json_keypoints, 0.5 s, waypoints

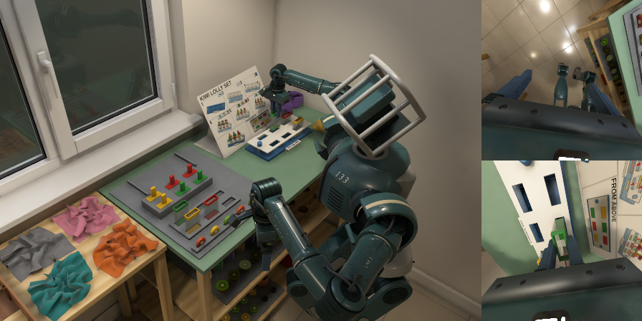R 194 -702 135, 0 0 -100, 68 -73 0, 21. L 362 206 249, 0 0 -100, 0 -100 0, 110. Base. Camera 485 976 1136, -6 -80 -60, -100 7 0
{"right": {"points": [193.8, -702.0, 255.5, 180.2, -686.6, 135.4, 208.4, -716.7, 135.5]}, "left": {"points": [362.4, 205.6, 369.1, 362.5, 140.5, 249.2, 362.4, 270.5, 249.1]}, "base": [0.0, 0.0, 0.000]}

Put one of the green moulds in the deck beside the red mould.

{"right": {"points": [195.1, -698.7, 229.3, 188.5, -693.0, 109.2, 202.4, -707.8, 109.4]}, "base": [0.1, 0.1, 0.000]}
